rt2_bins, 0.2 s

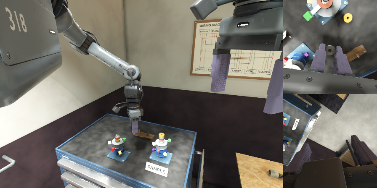R 387 -64 455, 0 0 -100, 0 -100 0, 94. L 308 402 122, 1 1 -100, 4 100 1, 23. Base. Camera 149 -244 542, 28 90 -33, 95 -31 -3

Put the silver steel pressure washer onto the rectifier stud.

0 128 128 128 128 128 128 0 90 120 142 128 128 137 255 128 128 128
